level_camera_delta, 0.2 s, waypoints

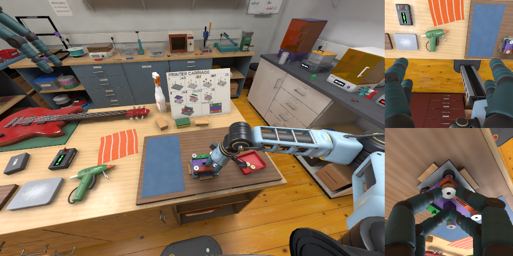R 87 498 281, -25 96 15, -52 0 -86, 13, tips 17 -15 130, 19 15 131, -19 5 127, -19 -5 127. L -372 97 283, 0 100 0, 98 0 17, 112, tips 19 66 131, 19 -66 131, -19 -66 131, -19 66 131. Base. Head -10 45. Camera 1448, 0 71 70, 100 0 0

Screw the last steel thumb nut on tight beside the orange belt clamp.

R500499499500488500487t501529482i500456466m500467473r500533473 L500500500500500500500 B500500500 E500498
